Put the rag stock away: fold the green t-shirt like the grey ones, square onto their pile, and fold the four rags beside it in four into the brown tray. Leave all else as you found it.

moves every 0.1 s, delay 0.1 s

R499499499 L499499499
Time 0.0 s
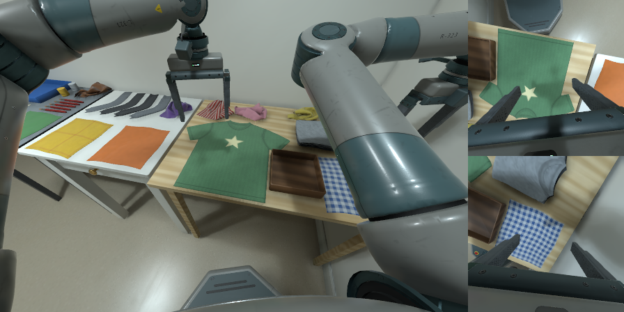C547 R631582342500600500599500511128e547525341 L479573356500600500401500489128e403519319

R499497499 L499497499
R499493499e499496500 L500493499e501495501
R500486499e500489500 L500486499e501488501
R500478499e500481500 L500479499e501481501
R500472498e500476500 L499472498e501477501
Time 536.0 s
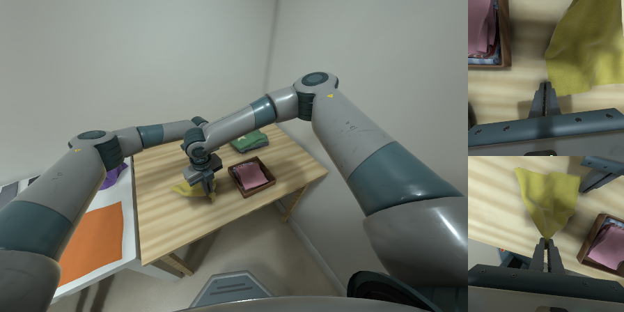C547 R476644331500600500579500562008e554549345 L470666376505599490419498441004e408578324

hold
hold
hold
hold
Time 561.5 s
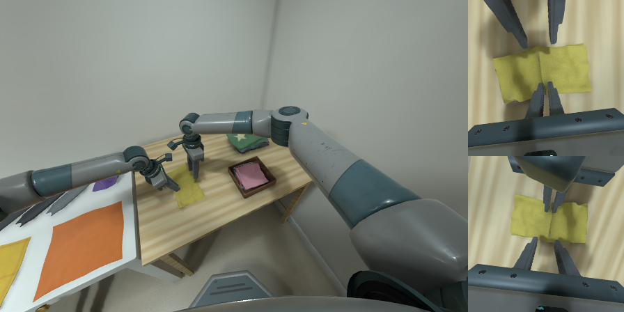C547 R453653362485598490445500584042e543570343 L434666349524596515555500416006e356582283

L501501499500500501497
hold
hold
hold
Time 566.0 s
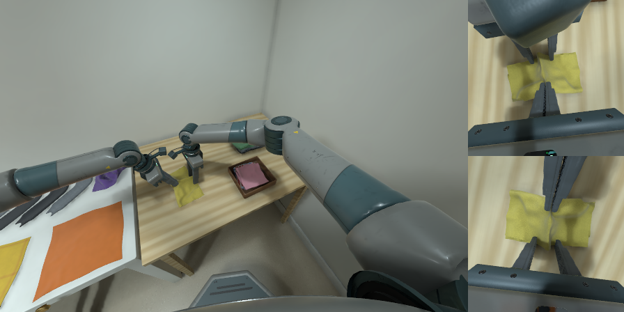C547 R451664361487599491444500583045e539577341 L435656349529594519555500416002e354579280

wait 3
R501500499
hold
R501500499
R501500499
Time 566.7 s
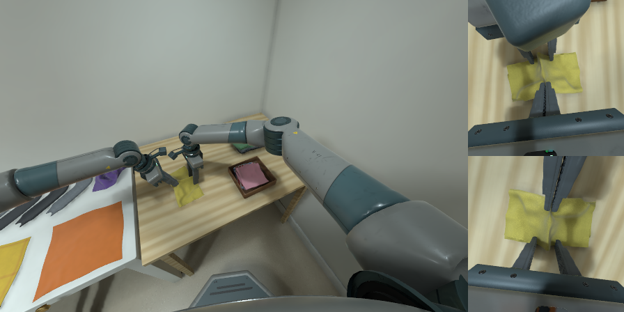C547 R451665361487599491444500583045e539578340 L435656349529594519555500416002e354579280

R500501498
R500502498
R500502498
R501502499
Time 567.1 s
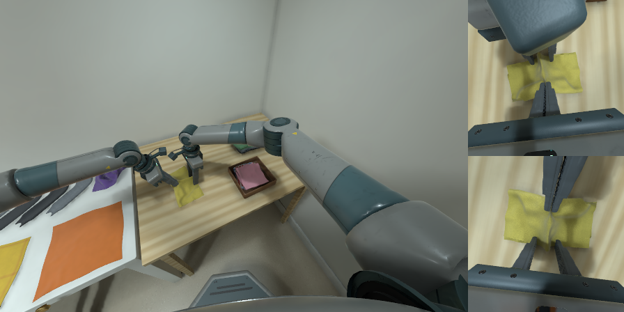C547 R451666361487599491444500583045e538578340 L435656349529594519555500416002e354579280

R501502499500500500497
R501502499
R501502499
R501502499500500501496
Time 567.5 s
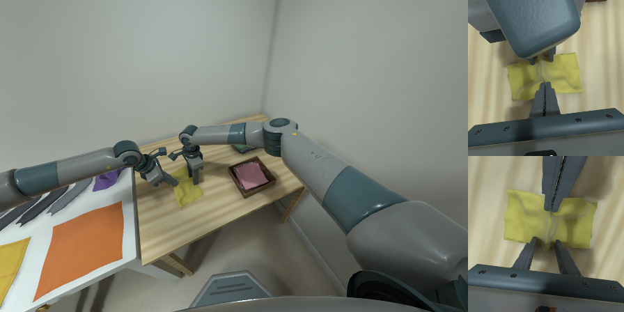C547 R451666361487599491444500583045e538579340 L435656349529594519555500416002e353579280

R501502499500500501509
hold
hold
hold
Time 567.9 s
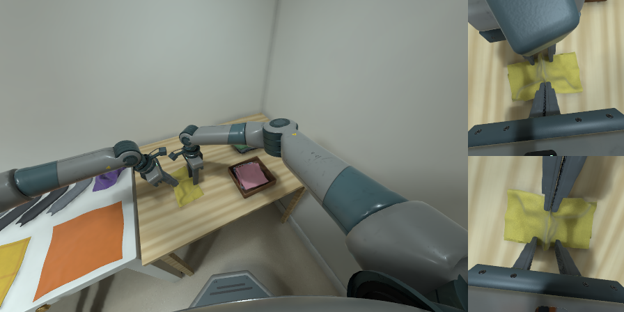C547 R451666361487599491444500583044e538579340 L435656349529594519555500416002e353579280

hold
R501502499501500500493
hold
R501501499501500500493
hold
R501501499500500500493
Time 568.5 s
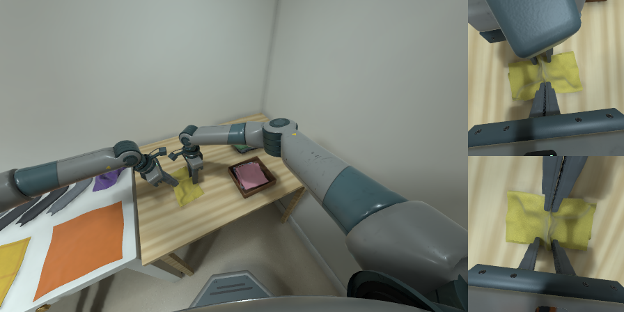C547 R451666361487599491444500583032e538579340 L435656349529594519555500416002e353579280

hold
R501501499500500501493
hold
R501501500501500501493
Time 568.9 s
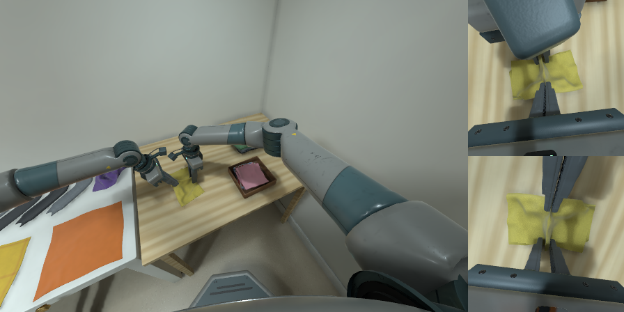C547 R451666361487599491444500583018e538579340 L435656349529594519555500416002e354579280

hold
R501501499500500500496
hold
R502501499500501500497
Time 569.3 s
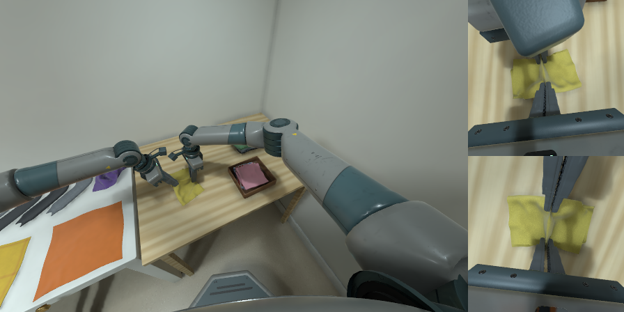C547 R451666361487599491443500582006e538579340 L435656349529594519555500416002e353579280

hold
hold
R501501500
hold
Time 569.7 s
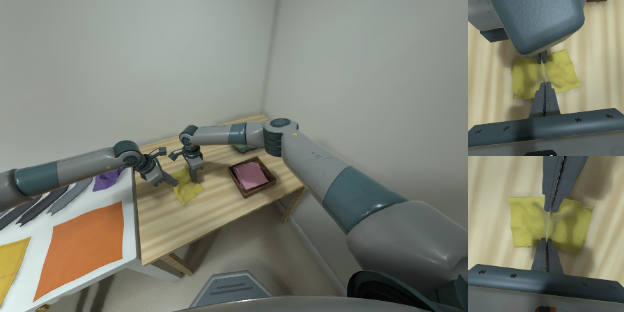C547 R451666361486599491444500583003e539579340 L435656349529594519555500416002e354579280

hold
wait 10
R502500499 L501498499
R502498499 L501497499
R502495499 L501495500
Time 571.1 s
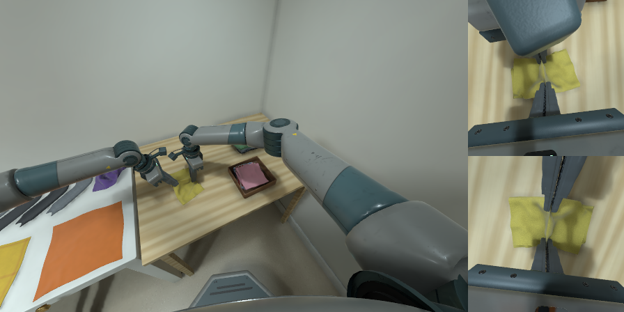C547 R451666361486599491444500583003e538579340 L435656349529594519555500416002e354579280

R503491500 L502494500
R503486500 L502492499
R504483499 L503491499499500501500
R504481499 L502490499
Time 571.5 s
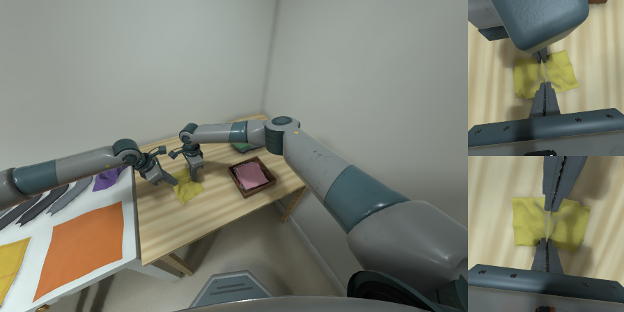C547 R451663361486599491444499583003e539578340 L435654349528594519555500416002e353578280

R504480499 L503489500499499501500
R504479500499499501500 L502490500499499501500
R503481499 L502490500
R503484499 L502491499500500501500
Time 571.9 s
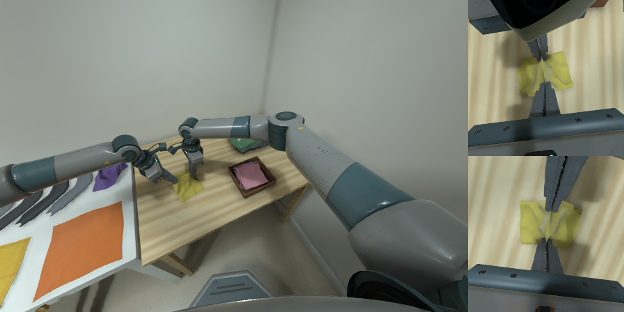C547 R452657361486599491444500583003e541574342 L435651349527595518556499417002e354577281

R503486499 L502493499500500501500
R502489499 L502495499
R502492499 L501496499
L501497499
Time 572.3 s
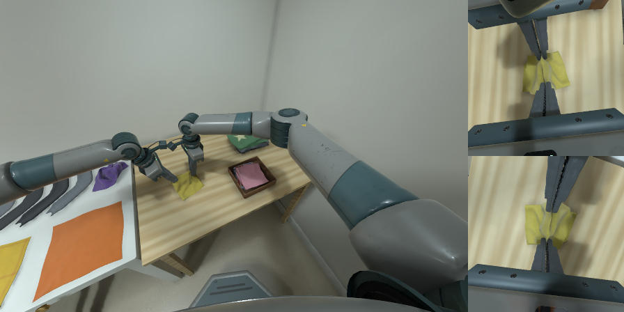C547 R453653361486599491443500582003e543572342 L436649350526595518556500417002e354576282

L501498499
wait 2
R502496499 L502496499500499501500
R503492499 L503493499
R505486500 L505486500
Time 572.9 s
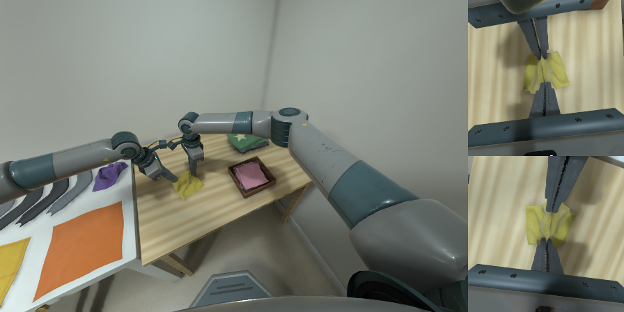C547 R453652361486599490443500582003e543571342 L436648349526595518556500417002e354576282

R507480500e504486503 L507481500499500501500
R510474500 L509475500
R512469500 L512471500499500501500e507486514
R516467501 L515468501499500502500e508485516
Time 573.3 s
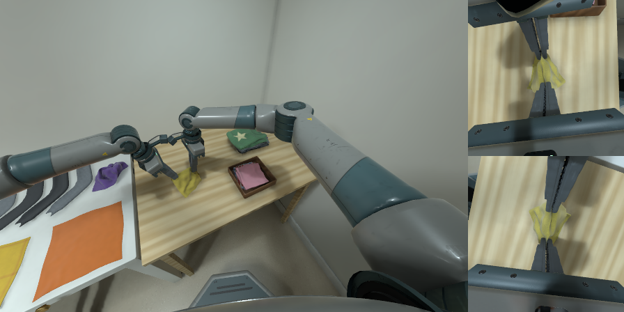C547 R455645361486599491443499582003e545567343 L438642350525595517556500417002e355573284

R519467502499501500500 L519468501e511485519
R521470502 L521471501e512488519
R523473501 L523474501e514489520
R525476501500501500500 L525477502
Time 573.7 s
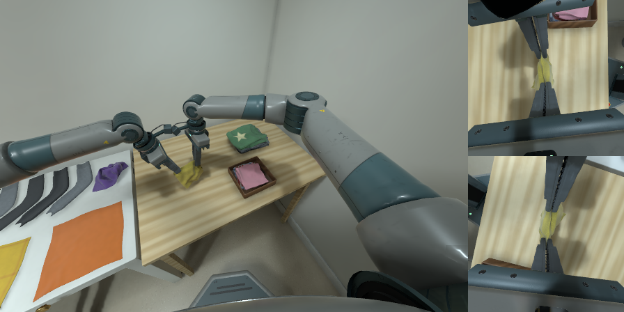C547 R461635362486598490444500583003e552561345 L444632350524596516556500417002e358569290

R528478501 L527478502
R530479501500501500500 L530480502500501500500
R533481501500502500500 L532481502500502500500
R536482501 L534482503
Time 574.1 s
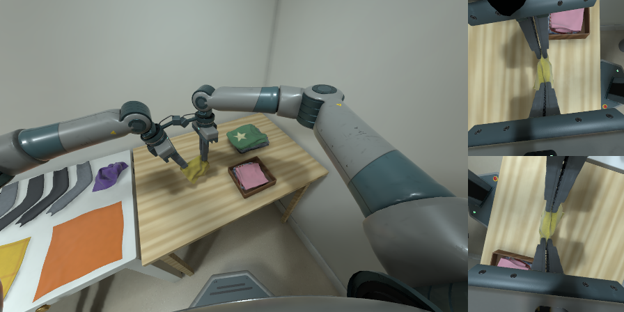C547 R470627363485599491445500583003e561556345 L453625351524596516556500417002e363565297

R538484502499503500500 L536484503500502500500
R538486501499503500500 L538486503500503500500
R538489501499503500500 L537489503500503500500
R534492501500502500500e530495495 L533492503500503500500
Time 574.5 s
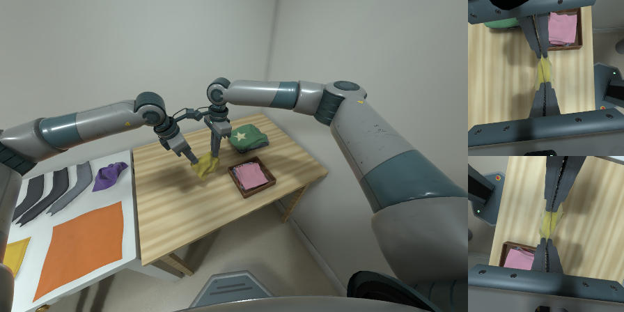C547 R482622364485598491448500585003e573554345 L464620353524596515553500415002e371563305

R529495500500502500500e524494496 L528494502
R521497500e517496497 L521496501501502500500e517497513
R515497500e511500498 L515497500
hold
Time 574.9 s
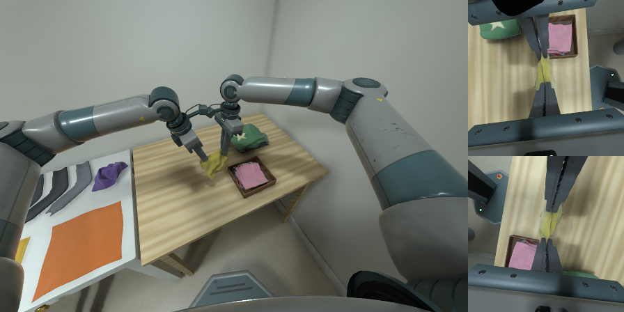C547 R491620364484598491449500586003e582551343 L473618353524596515551500414002e378562311

R504499499
hold
hold
R500499499500501500500
L501499499
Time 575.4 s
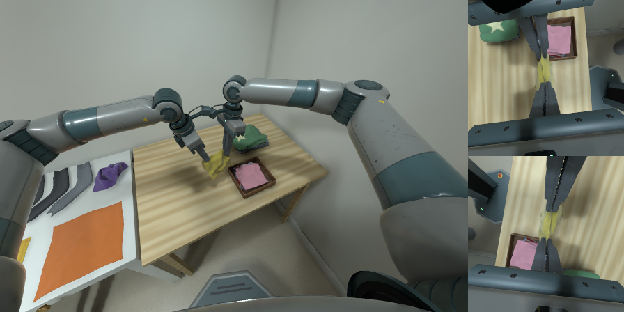C547 R493621364485598491449500586003e584553343 L475619354525596515551501414002e380562312

hold
hold
R502499500 L502499500
R505499502 L504499502
R509499506 L508499506
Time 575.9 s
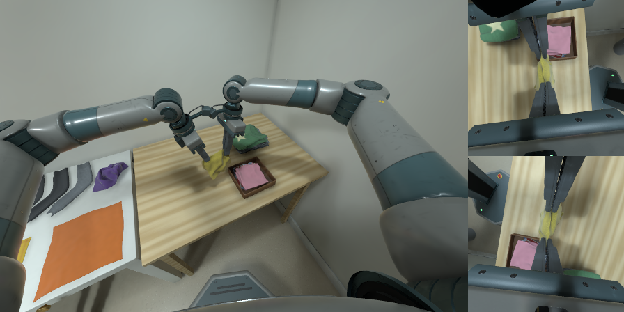C547 R493621364485598491450500587003e584553343 L475619354525596515551501414002e380562312

R513499509 L512499510
R517499514501500499500 L517499514500501499500
R520500517 L520500518
R522500521502501499500 L523500521501501499500
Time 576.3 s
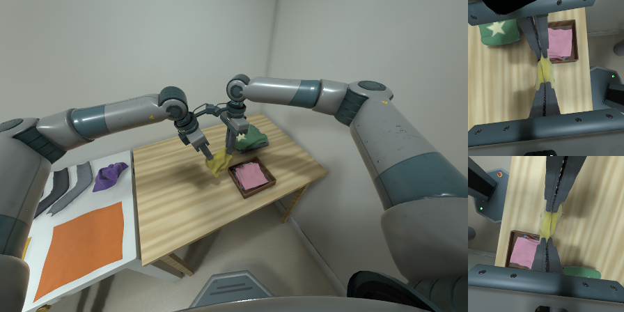C547 R497621367485598491450500587003e586553342 L478619357525596515551500414002e384562315

R523500523 L523500523
R523500524502502499500 L523500524502501499500
R522500525 L521501525503501499500
R520501524502502499500 L520501525
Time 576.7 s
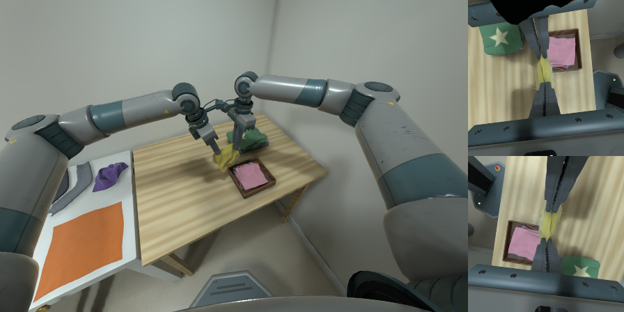C547 R504622375486599493451499587003e590553341 L486619365526595515550500413002e392563319

R518501524503502500500 L518502525503501499500
R517501524503502500500e502499499 L517502525e515504506
R516502524503502500500 L515503525503501500500
R514505526503502499500 L513506526503502500500
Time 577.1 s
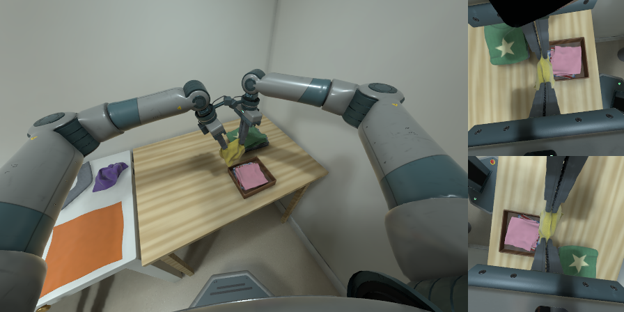C547 R511622383486599495453497588003e592553340 L492620374527595517549502413002e399563323

R513509527504503499500 L511509529504502500500
R511515526505503500500 L509515528504502500500
R509520522505503501500 L508519525505502501500
R509525514505502502500 L509525515505501502500
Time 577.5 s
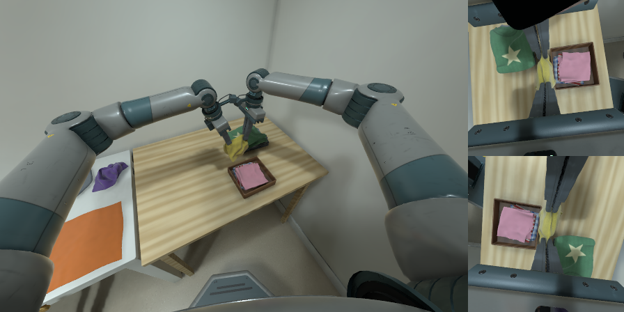C547 R515625393486599499455495589003e592554341 L497623383528594519547504412002e406565325

R511527505505502502500 L511528505506500502500
R512523495505501502500 L512523495
R512514486 L512514487504500501500
R513505478503500501500e524502491 L513505478503500501500
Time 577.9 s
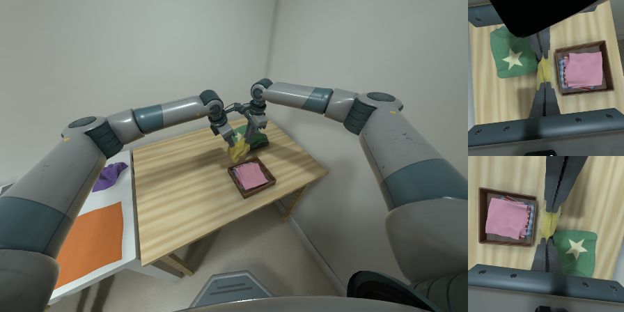C547 R519634396484599505457489590003e596559339 L500632387526594524546510412002e410569326

R515501471e527500489 L514501471
R516500468e528497488 L515501467
R516501467 L515501467
R514504470 L515504470
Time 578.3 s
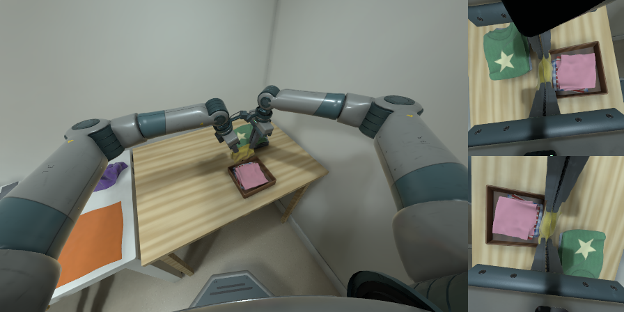C547 R524635388484598508457485589003e605559335 L505633379525593527546513412002e410570326

R512507473 L513507473
R510509476 L511509477
R509509480 L508509480
R506507485 L506507485
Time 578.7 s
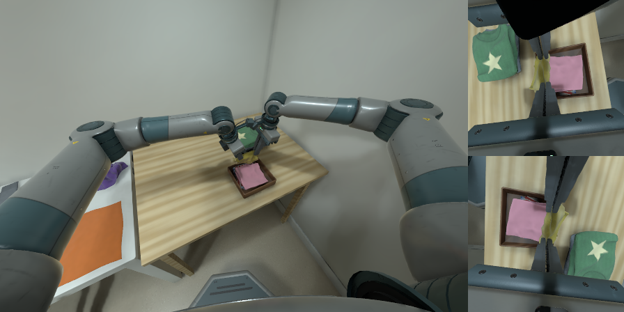C547 R528637379484598508457486589003e613560331 L510635370525593527546513412002e412572326

R504504489 L503505489
R501502493
L500501496
hold
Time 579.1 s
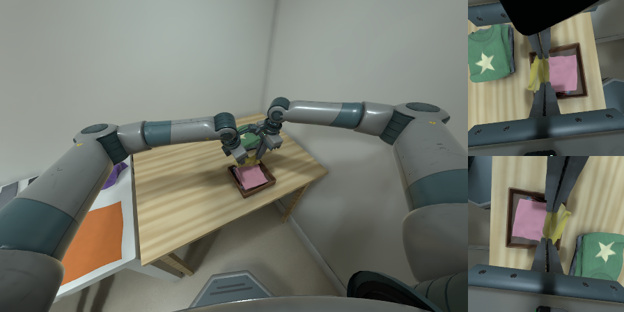C547 R530640375483598508457486589003e615561330 L511638366525593527546513412002e412574326

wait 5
R498498499 L498499499
hold
hold
L498499498
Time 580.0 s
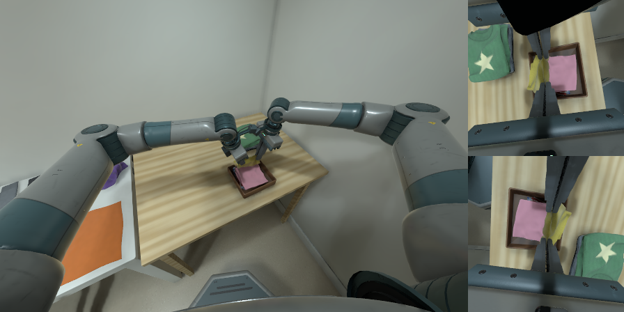C547 R530640375484598507457486589003e615561330 L511638366525593527546513412002e412574326

R499499499
hold
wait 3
R500500498 L500499498
R500501496 L501500497
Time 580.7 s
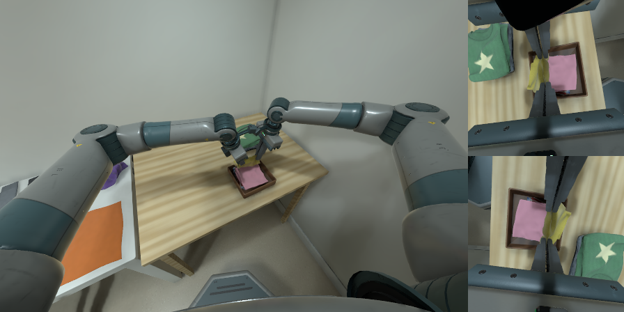C547 R530640375484598507457486589003e615561330 L511638365525593527546513412002e412574326

R502502494500500501500 L502502495
R503504492 L503504492
R504506490 L504506490501500500500
R505508488 L506508488
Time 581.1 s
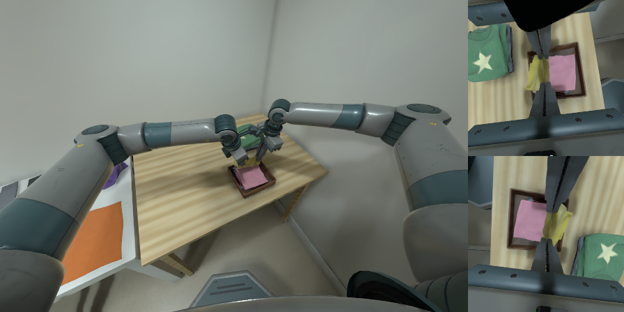C547 R531641373483598507457486589003e617562329 L512639364525593527546513412002e413575326

R506510486 L506509486
R507511485 L507511485
R507512485 L507511485
R507512485 L507512485
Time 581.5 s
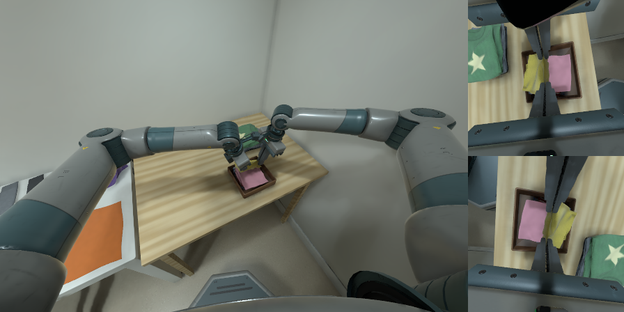C547 R533644369483598507457486589003e619564327 L514642360525593527546514412002e414578326

R507513485 L507513485
R506513486499500500500 L506514485
R506512487 L506513486499500500500
R505512488 L505512488
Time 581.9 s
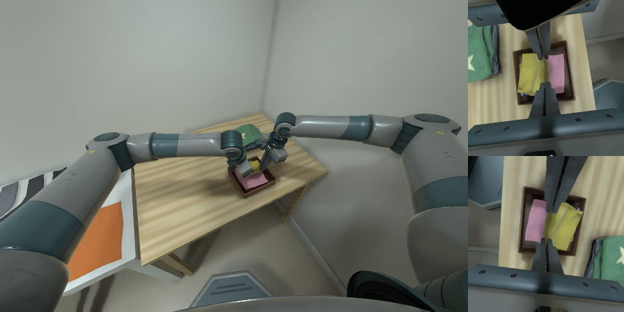C547 R535649365483598507457486589003e622566325 L517647356525593527546514412002e416581326

R504510489499500500500 L504510489499500499500e503505499
R503509491 L503509491e502504499
R502506494 L502506493e501504499
R501504495500500499500 L501504495
